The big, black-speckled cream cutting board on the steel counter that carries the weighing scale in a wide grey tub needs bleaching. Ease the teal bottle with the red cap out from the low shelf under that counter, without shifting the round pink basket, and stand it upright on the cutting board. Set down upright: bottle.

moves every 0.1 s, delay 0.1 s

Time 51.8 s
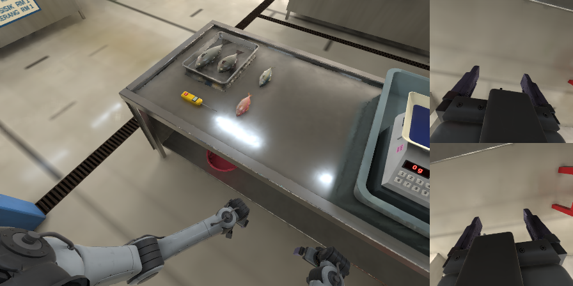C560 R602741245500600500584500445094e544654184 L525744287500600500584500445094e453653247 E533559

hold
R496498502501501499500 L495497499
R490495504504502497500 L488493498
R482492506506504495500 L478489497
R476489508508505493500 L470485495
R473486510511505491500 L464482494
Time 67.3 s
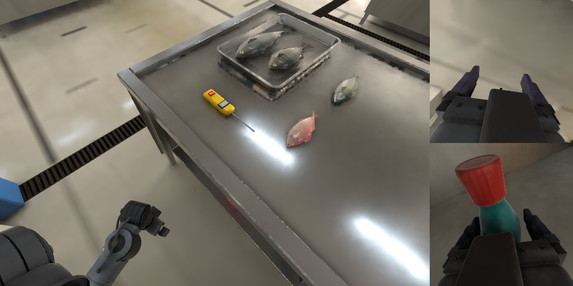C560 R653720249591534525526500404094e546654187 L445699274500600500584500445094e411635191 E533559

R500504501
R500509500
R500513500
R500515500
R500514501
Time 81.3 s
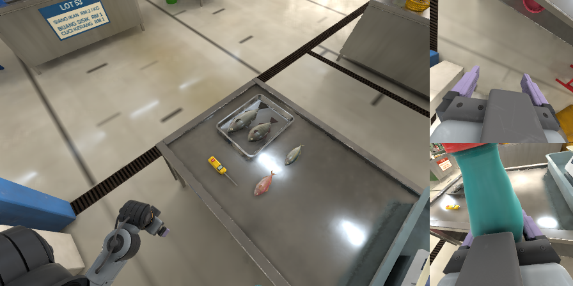C560 R545688222552534578584500445074e504614110 L445697274500600500584500445094e411634191 E533559

R500483500e500481501 L500484500e501481500
R501487500e500484502 L500489501e503482500
R501493500 L500494501
hold
hold
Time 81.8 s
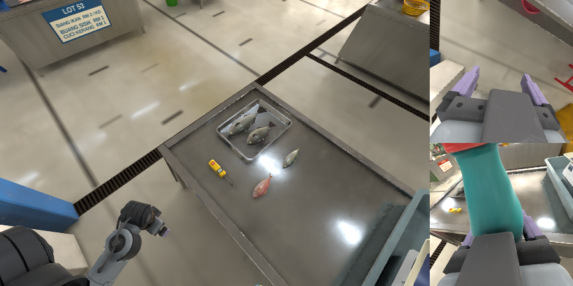C560 R545691222552534578583500445074e504615110 L445699275500600500584500445094e412635191 E533559

hold
hold
hold
E489498
E467495
E437490
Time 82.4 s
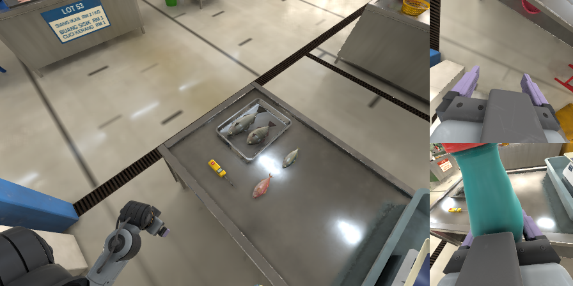C559 R545690222551534579584500446074e505615110 L445699274500600500584500446094e412635190 E533559

E407485
E380480
E360476
E348474
L501500500 E345474
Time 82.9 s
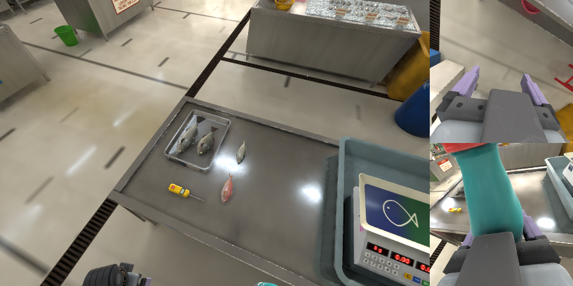C555 R545692244505534594600500495074e565616127 L432700239500600500600500495094e445636150 E503554

E350475
L500500500 E365478
E388482
E417487
E451492
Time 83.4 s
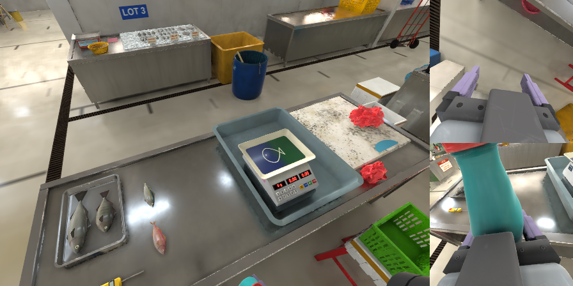C547 R524694269437534570574500567074e622619201 L448703185500600500574500567094e520639132 E458547

hold
hold
hold
hold
hold
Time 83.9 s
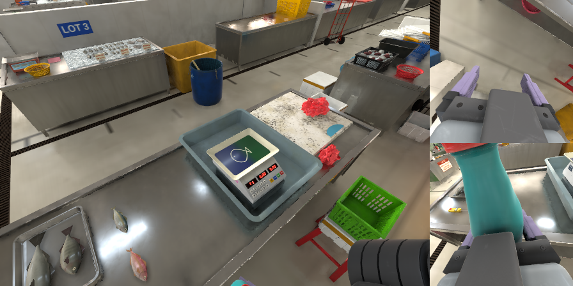C545 R517695272426534558562500579074e625619222 L457703177500600500561500579094e537639136 E448545

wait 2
B500498500
B500493499
B500487498
B500482497
B500477496
B500472495
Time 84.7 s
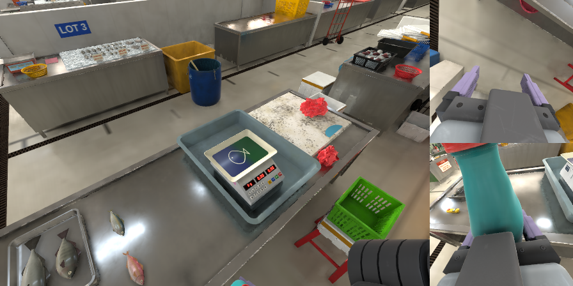C545 R517695272426534558562500579074e625619222 L457703177500600500561500579094e537639136 E448545

B501467494
B501462493
B500458492
B500454492
B501450492
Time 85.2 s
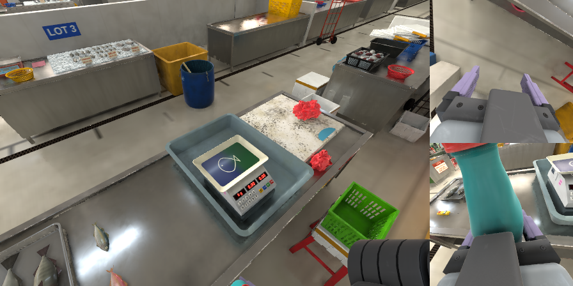C545 R517695272426534558562500579074e625619222 L457703177500600500561500579094e537639136 E448545

B501446491
B500443490
B500440489
B500437489
B501434488
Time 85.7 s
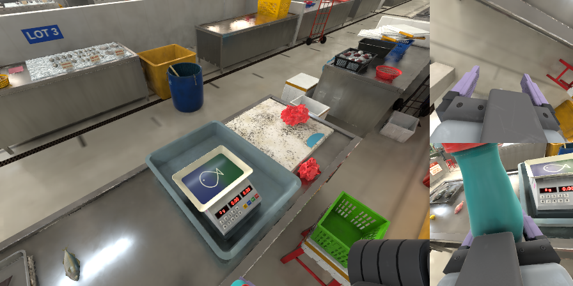C545 R517695272426534558562500579074e625619222 L457703176500600500561500579094e537639136 E448545

B501432488
B500431488
B500430488
B501429488
B501428487
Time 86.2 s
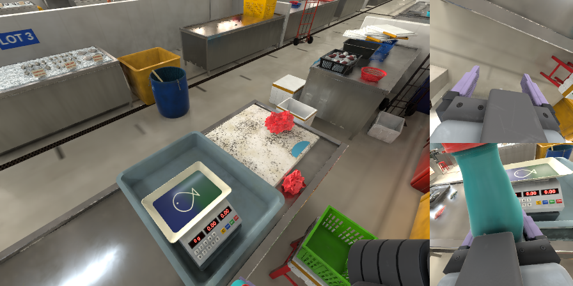C545 R517695272426534558562500579074e625619222 L457703176500600500561500579094e537639136 E448545

B500428487
B500428487
B500429488
B501430488
B501432488
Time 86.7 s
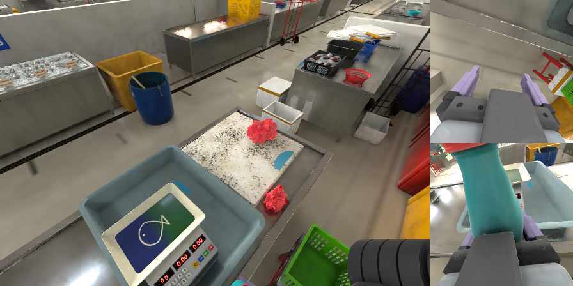C545 R517695272426534558562500579074e625619222 L457703177500600500561500579094e537639136 E448545

B500434488
B500436489
B501438489
B501441490
B500444490
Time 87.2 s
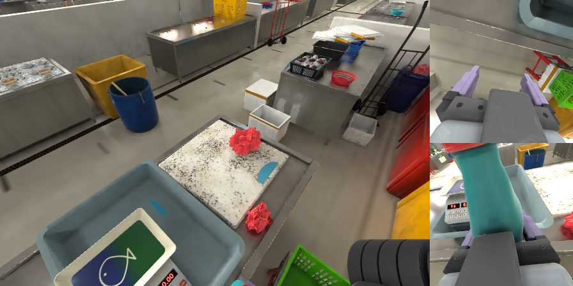C545 R517695272426534558562500579074e625619222 L457703177500600500561500579094e537639136 E448545

B500448491
B500452492
B501456492
B501460493
B500465494
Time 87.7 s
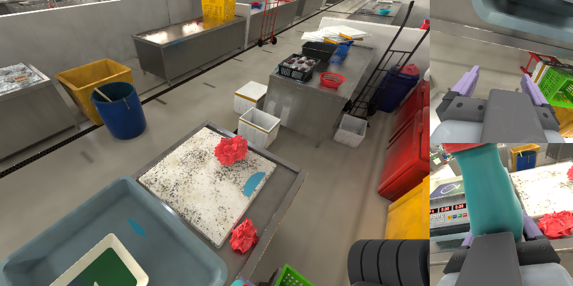C545 R517695272426534558562500579074e625619222 L457703177500600500561500579094e537639136 E448545

B500470495
B500474495
B501479496
B501485498
B500490499
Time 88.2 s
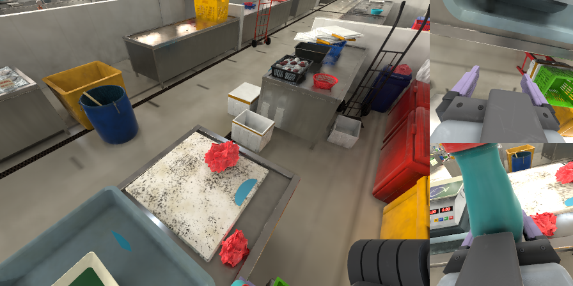C545 R517695272426534558562500579074e625619222 L457704177500600500561500579094e537639136 E448545

hold
hold
hold
hold
hold
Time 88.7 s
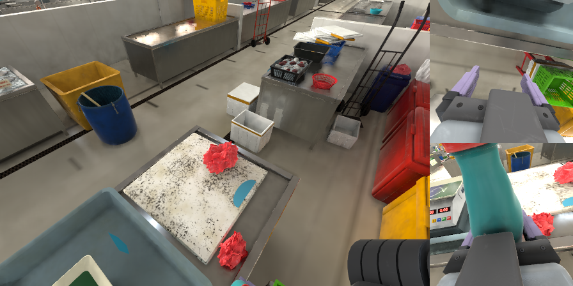C545 R517695272426534558562500579074e625619222 L457703176500600500561500579094e537639136 E448545

R498499509500501500500
R494498518500503500500
R491498528500504500500
R489498535500505500500
R487498543500507500500
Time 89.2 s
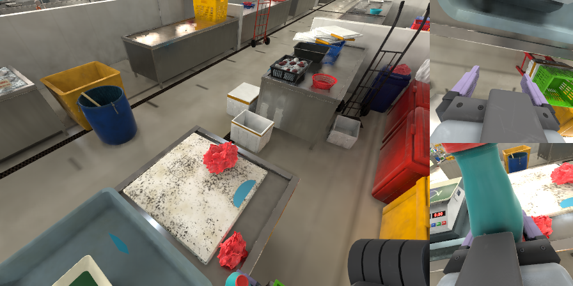C545 R515695279428534560564500576074e623623222 L457703177500600500561500579094e537639136 E448545

R486498547500508500500
R485498548500508500500
R486498549500508500500
R486498549500507500500
R486498548500507500500
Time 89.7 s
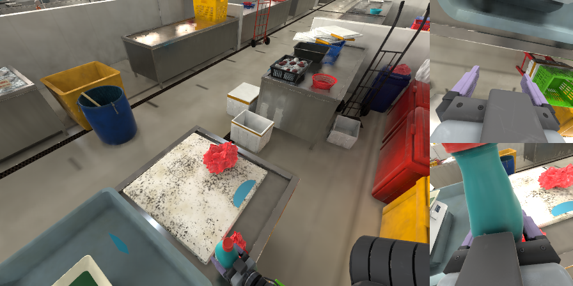C545 R507695305438535570575500566074e611637227 L457703177500600500561500579094e537639136 E448545

R486498548501508500500
R485498548501508500500
R485498548500508500500
R486498549500508500500
R486498549500507499500
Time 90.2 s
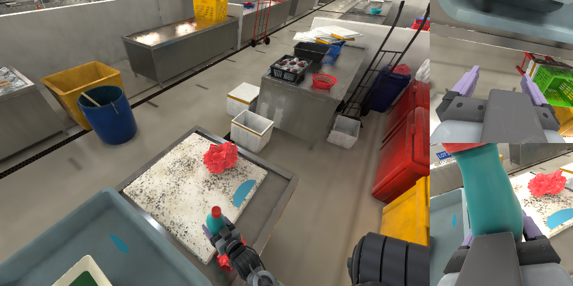C545 R498695332449534579584500555074e594650237 L457703176500600500561500579094e537639136 E448545

R486498548500507499500
R486501546500507500500
R486506542500507500500
R490515535500506500500
R492524525500504500500
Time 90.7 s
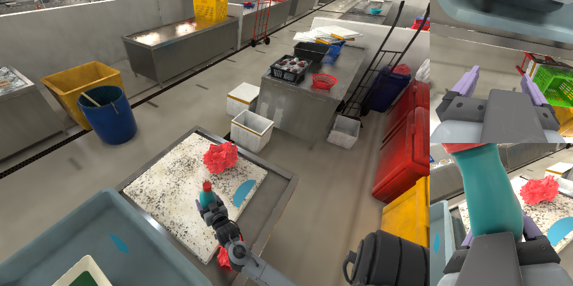C545 R490697358460534585591500542074e575659252 L457703177500600500561500579094e537639136 E448545

R496530515
R498530506499501500500
R500529501
R500526500
R501523500
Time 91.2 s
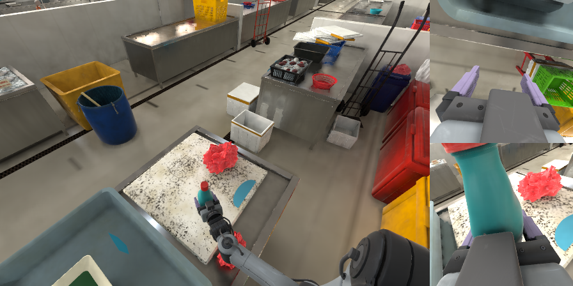C545 R488713366464534587592500538074e565660259 L457703176500600500561500579094e537639136 E448545

R501519500
R500516500
R499513500
R500509500
R500506500
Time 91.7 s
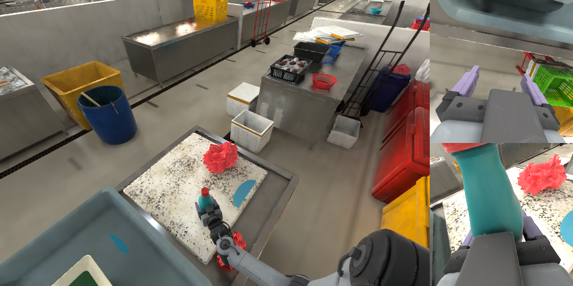C545 R488724366464534587592500538074e560660262 L457703176500600500561500579094e537639136 E448545

R500503501
R500502500
hold
hold
R501503500499500499520
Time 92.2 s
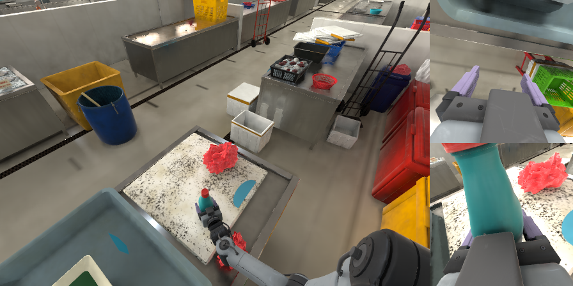C545 R488725366464534587592500538074e559660263 L457704177500600500561500579094e537639136 E448545

hold
hold
hold
hold
R500501501500500500500
R500500500
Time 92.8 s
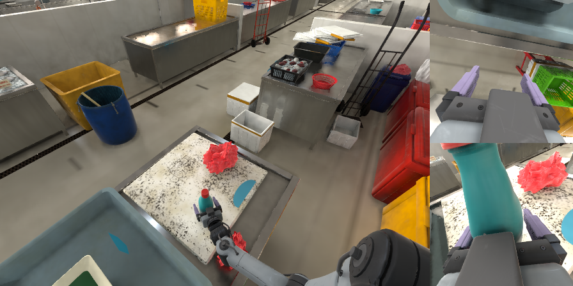C545 R488726366464534587592500538094e559660263 L457703177500600500561500579094e537639136 E448545

R502497495
R505493489
R508488481
R511484475
R513479469
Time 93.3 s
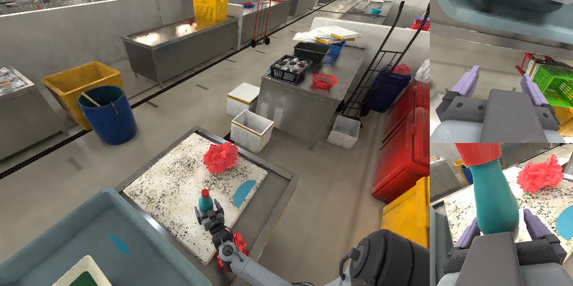C545 R491721360464535587592500538094e564660258 L457703177500600500561500579094e537639136 E448545

R514474465
R515471463
R515470464
R513472468
R511475473
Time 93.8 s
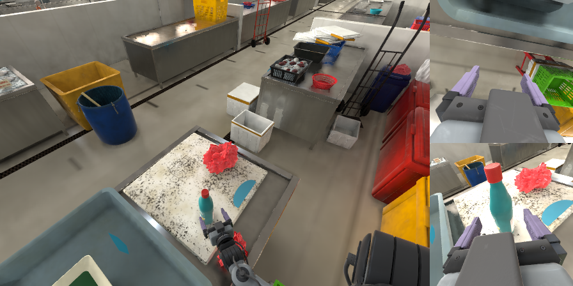C545 R499706340464535587592500538094e579656239 L457703177500600500561500579094e537639136 E448545

R508480480e516491484
R506486485
R503492493
hold
R500500500
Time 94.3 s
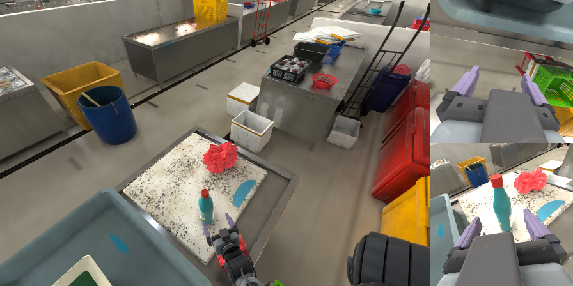C545 R502698332464535587592500538094e586651230 L457703177500600500561500579094e537639136 E448545

hold
hold
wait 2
R499500499
hold
hold
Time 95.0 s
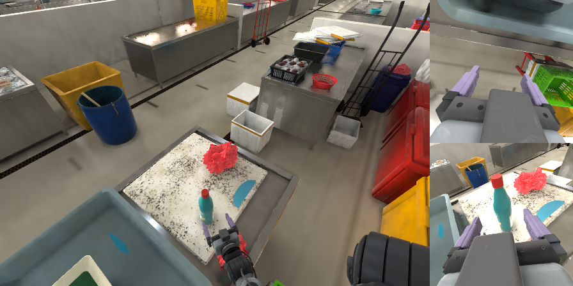C545 R502698331464534587592500538094e586651230 L457703177500600500561500579094e537639136 E448545

hold
hold
hold
hold
hold
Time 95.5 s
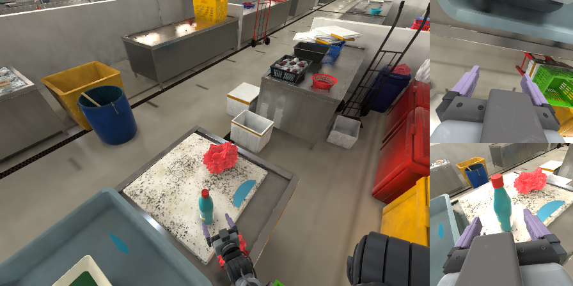C545 R502698332464534587592500538094e586651230 L457703177500600500561500579094e537639136 E448545

hold
hold
hold
hold
hold
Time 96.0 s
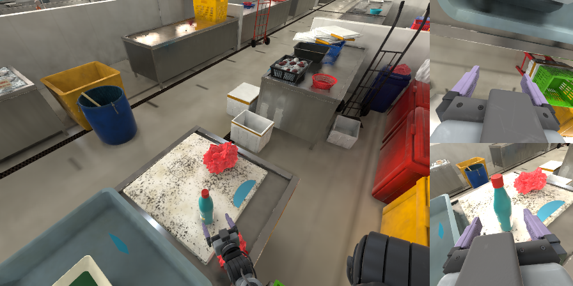C545 R502698332464534587592500538094e586651230 L457703177500600500561500579094e537639136 E448545

done
